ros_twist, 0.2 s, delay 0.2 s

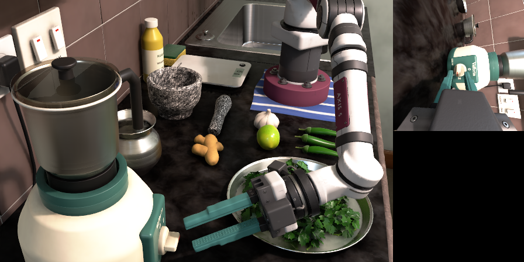R 393 -508 71, -26 -92 -29, -34 -19 92, 28. Camera 775 -715 515, -75 40 -53, 47 88 1

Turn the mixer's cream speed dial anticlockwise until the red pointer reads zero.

twist: {linear: {x: -0.005, y: -0.024, z: -0.007}, angular: {x: 0.00, y: 0.00, z: 0.00}}
gripper: {position: 0.028}
